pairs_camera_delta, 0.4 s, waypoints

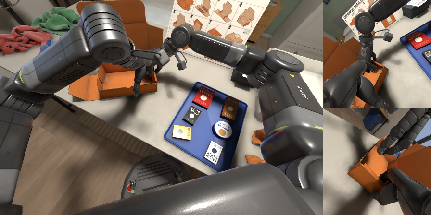R -43 -175 582, -9 25 96, -98 15 -13, 8, tips 15 36 124, 21 58 125, 4 58 125, -12 58 121, -28 57 109. L -66 -91 427, -8 57 81, -32 76 -57, 96, tips 15 12 123, 21 -105 124, 4 -106 125, -12 -107 122, -28 -102 104. Base. Camera 1246, 4 -47 -88

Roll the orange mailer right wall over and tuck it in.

R: position x=+1 y=+1 z=+1 rotation rx=-0.2 ry=+0.4 rz=+0.8 grip=-8 thumb thumb_x=+1 thumb_y=+6 thumb_z=-2 index index_x=+0 index_y=-2 index_z=+0 middle middle_x=+0 middle_y=-1 middle_z=+0 ring ring_x=+1 ring_y=-3 ring_z=-1 little little_x=+1 little_y=-2 little_z=+0 | L: position x=+45 y=-2 z=+13 rotation rx=+0.5 ry=-3.5 rz=-7.1 thumb thumb_x=+0 thumb_y=+0 thumb_z=+0 index index_x=+0 index_y=+0 index_z=+0 middle middle_x=+0 middle_y=+0 middle_z=+0 ring ring_x=+0 ring_y=+1 ring_z=+0 little little_x=-1 little_y=-3 little_z=-2 | base forward=+0 left=+0 turn_left=+0.1
